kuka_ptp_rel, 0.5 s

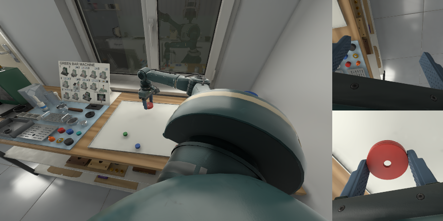R joints 55 67 -53 72 76 -90 -5, 468 -525 73, 0 0 -100, -10 99 0, 60. L joints 121 13 -99 73 -60 97 -121, 480 31 352, 0 0 -100, 0 100 0, 110. Torso joints 320. Base. Head -60 40. Camera 72 -74 517, 38 -66 -64, -87 -50 0

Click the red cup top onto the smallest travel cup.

R: PTP_REL {A1 -5.08, A2 12.24, A3 2.78, A4 -2.82, A5 7.30, A6 2.05, A7 -9.45}
R: GRIP(49.4)
